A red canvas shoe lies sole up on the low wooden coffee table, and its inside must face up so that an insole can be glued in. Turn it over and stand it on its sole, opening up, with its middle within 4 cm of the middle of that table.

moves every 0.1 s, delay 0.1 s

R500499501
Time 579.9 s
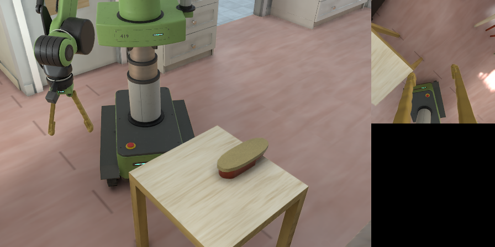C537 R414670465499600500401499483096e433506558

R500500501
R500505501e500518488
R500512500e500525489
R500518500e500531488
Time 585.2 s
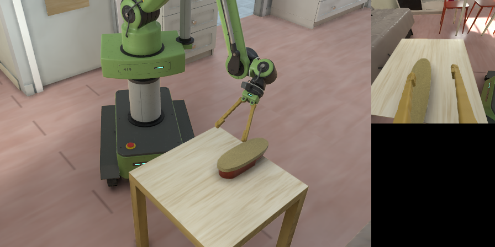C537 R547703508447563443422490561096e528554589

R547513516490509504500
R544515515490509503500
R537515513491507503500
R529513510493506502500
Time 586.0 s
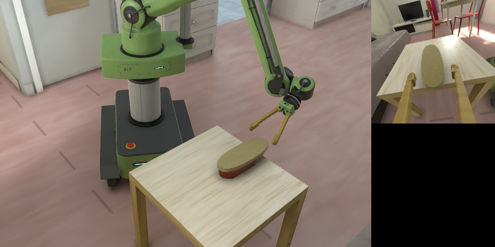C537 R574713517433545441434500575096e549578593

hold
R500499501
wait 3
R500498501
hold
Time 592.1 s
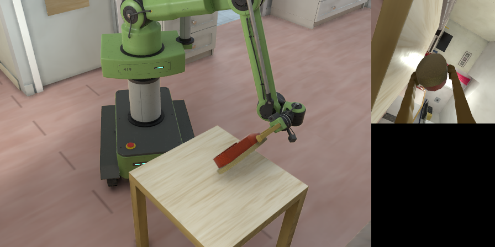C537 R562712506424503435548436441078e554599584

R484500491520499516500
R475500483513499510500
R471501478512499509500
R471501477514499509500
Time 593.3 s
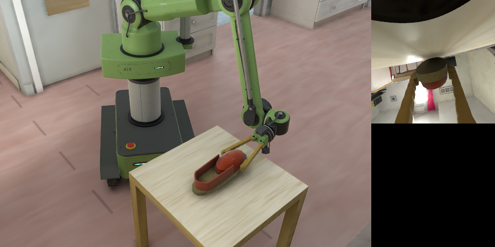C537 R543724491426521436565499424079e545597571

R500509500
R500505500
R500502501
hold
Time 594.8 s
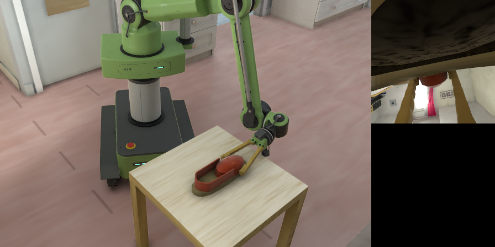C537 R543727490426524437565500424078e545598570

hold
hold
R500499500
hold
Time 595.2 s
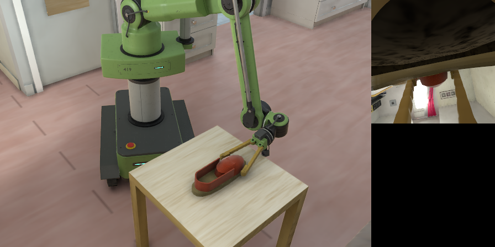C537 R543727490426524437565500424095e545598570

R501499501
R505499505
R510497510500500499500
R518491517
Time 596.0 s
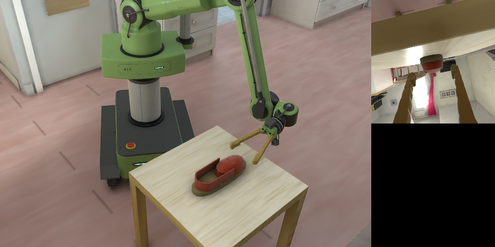C537 R556718502427525437565500424095e549590581

R520470518
R513477512
R508485507
R503493503
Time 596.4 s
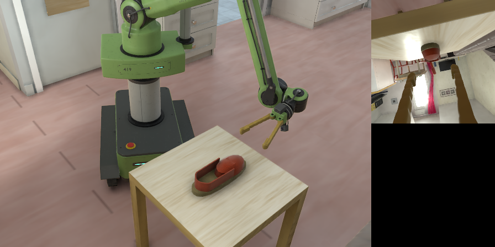C537 R563708508427525437565500424095e549583587

hold
hold
hold
hold
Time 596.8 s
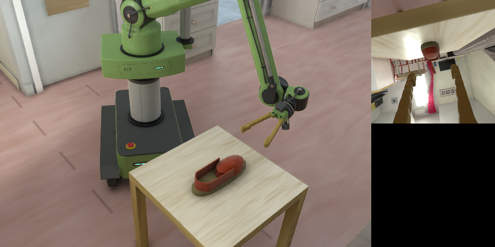C537 R563707508427524437565500424095e549583587

hold
hold
hold
hold
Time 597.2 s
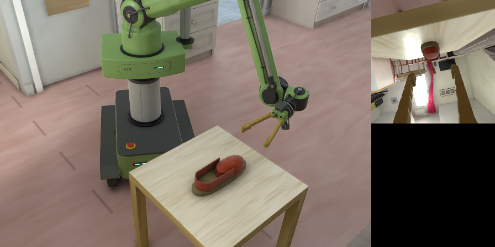C537 R563707508427524437565500424095e549583587

done
